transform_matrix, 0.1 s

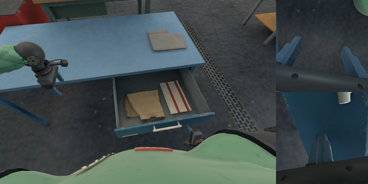R 314 -385 654, 86 0 -50, 50 0 86, 0. L 551 312 973, 0 0 -100, -100 1 0, 80. Base. Head -10 58. Camera 126 -12 1507, 52 -9 -85, -17 -98 0
right matrix: 0.003 0.502 0.865 0.314 1.000 0.000 -0.004 -0.385 -0.002 0.865 -0.502 0.654; gripper: 0.000
left matrix: -0.011 -1.000 0.002 0.551 -1.000 0.011 0.004 0.312 -0.004 -0.002 -1.000 0.973; gripper: 0.080
base: 0.000 0.000 0.000
head: -0.174 1.011

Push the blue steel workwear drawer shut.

right matrix: 0.003 0.503 0.864 0.318 1.000 0.001 -0.004 -0.386 -0.002 0.864 -0.503 0.654
left matrix: -0.012 -1.000 0.002 0.551 -1.000 0.012 0.004 0.312 -0.004 -0.002 -1.000 0.973
base: 0.000 0.000 -0.001
